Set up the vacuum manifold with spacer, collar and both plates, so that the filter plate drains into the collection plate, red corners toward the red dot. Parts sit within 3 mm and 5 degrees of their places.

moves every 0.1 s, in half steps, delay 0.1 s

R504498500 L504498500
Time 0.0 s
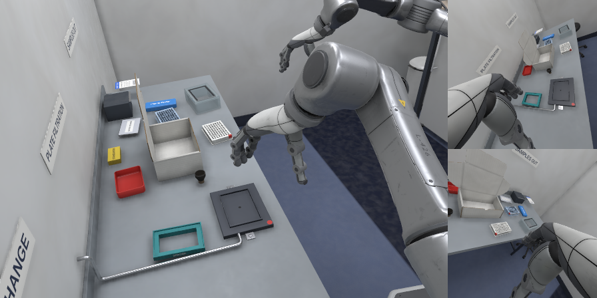C535 R551620518500600500420500560104t509490633i525612635m507613635r489613631e649590540 L515603379500600500580500440104t509510633i525388635m506387635r489387631e560589287

B501499501
B504495504
B509490508
B514485512
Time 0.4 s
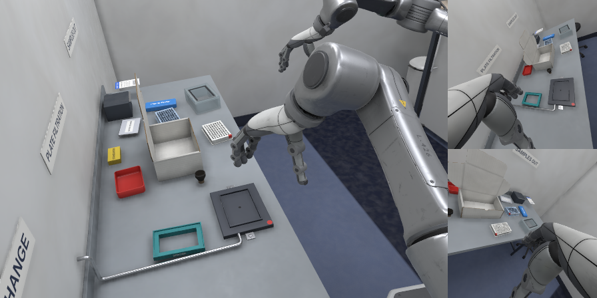C535 R550619518500600500420500560104t509490633i525612635m507613635r489613631e648590541 L515603379500600500580500440104t509510633i525388635m506387635r489387631e561589287

B518480516
B523475520
B527470524
B531466527
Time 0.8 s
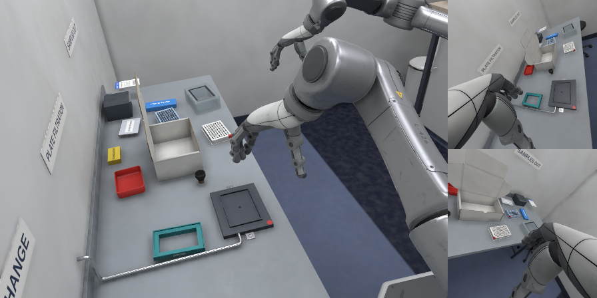C535 R542620526500600500417500555104t509490633i525612635m507613635r489613631e638590554 L515603385500600500583500445104t509510633i525388635m506387635r489387631e566588295

B534462531
B538459534
B542456537
B545452539
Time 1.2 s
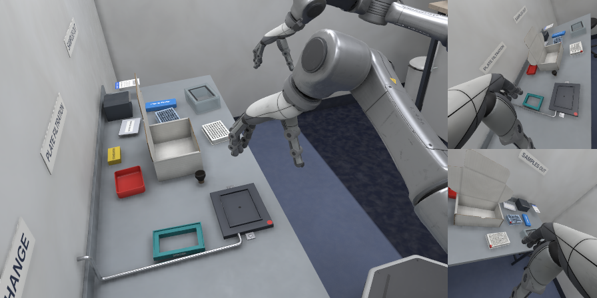C535 R530620534500600500412500548104t509490633i525612635m507613635r489613631e625590567 L514603391500600500588500452104t509510633i525388635m506387635r489387631e572588304

B547449541
B549448542
B551447544
R502498500 B553445546
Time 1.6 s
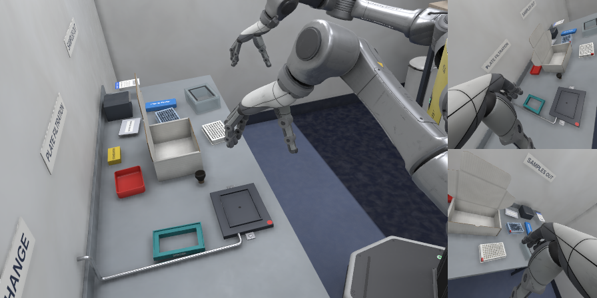C535 R508620545500600500407500536104t509490633i525612635m507613635r489613631e595590593 L512602402500600500593500464104t509510633i525388635m506387635r489387631e581589325

B553444547
B553444546
B554444546
B553444546
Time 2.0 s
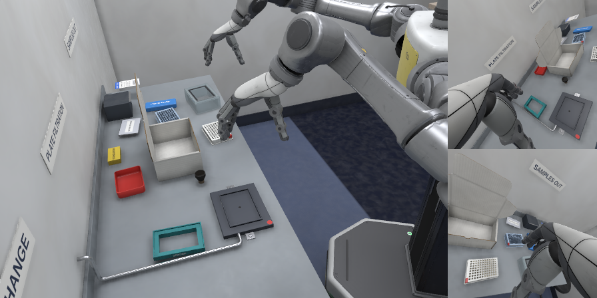C535 R488620552500600500403500525104t509490633i525612635m507613635r489613631e573590608 L508603410500600500597500475104t509510633i525388635m506387635r489387631e585589340

B552445546
B550447544
B548449542
B546451540
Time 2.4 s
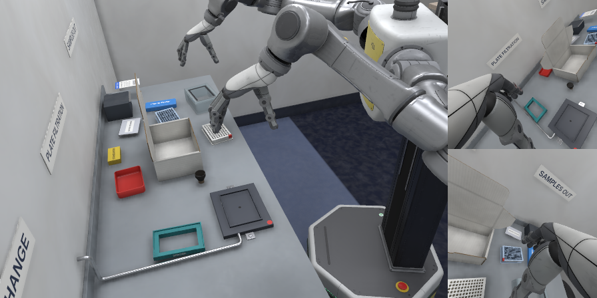C535 R465620558500600500401500512104t509490633i525612635m507613635r489613631e542590624 L503603419500600500599500488104t509510633i525388635m506387635r489387631e589589359

B544453538
B541456536
B537460533
B533464529
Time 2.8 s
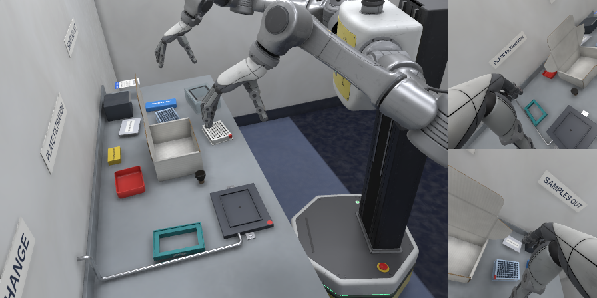C535 R443620560500600500400500500104t509490633i525612635m507613635r489613631e508590636 L498603427501600500600499499104t509510633i525388635m506387635r489387631e590589380

B530468526
B526472523
B521477519
B516481515
